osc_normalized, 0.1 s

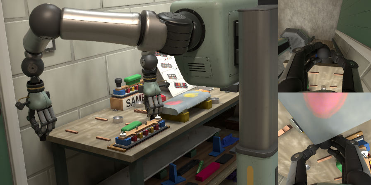R 470 -181 46, 1 0 -100, -91 42 -1, 30, tips 0 -23 145, 23 19 146, 0 25 147, -23 14 145. L 567 357 119, 1 -1 -100, 100 4 1, 31, tips 0 22 145, 23 -15 145, 0 -26 147, -23 -13 144. Base. Camera -568 1221 585, 60 -76 -25, -79 -60 -6

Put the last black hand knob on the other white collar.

[0.003, 0.020, 0.050, 0.000, 0.000, 0.000, 0.76, 0.000, 0.000, 0.000, 0.000, 0.000, 0.000, 0.000, 0.000, 0.000, 0.000, 0.000, 0.000, 0.000, 0.000, 0.000, 0.000, 0.000, 0.000, 0.74, 0.000, 0.000, 0.000, 0.000, 0.000, 0.000, 0.000, 0.000, 0.000, 0.000, 0.000, 0.000, 0.000, 0.000, 0.000]
